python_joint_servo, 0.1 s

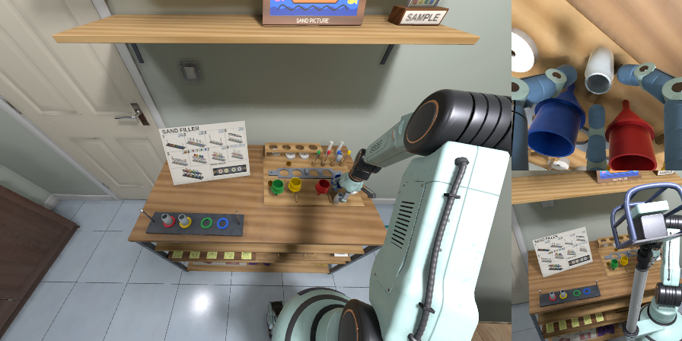R joints 22 41 105 3 25 -122, 482 -197 81, 10 -4 -99, -13 99 -5, 44, tips 0 -30 147, 26 15 147, -26 15 147. Torso joints 320. Base. Head 0 50. Camera 45 210 768, 64 0 -76, 0 -100 0
arm.servo_j([0.382, 0.713, 1.824, 0.059, 0.434, -2.137])
arm.gripper.move(0.044)
arm.move_thumb(0.000, -0.030, 0.147)
arm.move_index(0.026, 0.015, 0.147)
arm.move_middle(-0.026, 0.015, 0.147)
torso.move(0.320)
base.move(0.000, 0.000, 0.000)
head.move(0.000, 0.871)

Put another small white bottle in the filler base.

arm.servo_j([0.380, 0.753, 1.819, 0.063, 0.399, -2.139])
head.move(-0.003, 0.870)
